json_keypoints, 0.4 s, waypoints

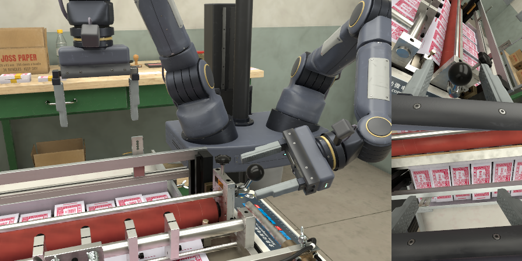R 385 -471 250, 0 0 -100, 0 -100 0, 110. L 503 -223 150, -18 -95 -26, -81 0 58, 63. Camera 1033 -507 427, -90 30 -31, 32 95 -1
{"right": {"points": [384.8, -470.9, 369.9, 384.9, -405.9, 249.9, 384.6, -535.9, 249.9]}, "left": {"points": [524.6, -109.0, 180.9, 468.9, -222.9, 174.4, 536.3, -222.9, 125.9]}}

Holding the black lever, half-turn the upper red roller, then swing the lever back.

{"right": {"points": [385.0, -470.7, 369.3, 385.2, -405.7, 249.3, 384.9, -535.7, 249.3]}, "left": {"points": [531.3, -49.2, 199.0, 464.4, -163.1, 198.2, 556.9, -163.1, 137.0]}}
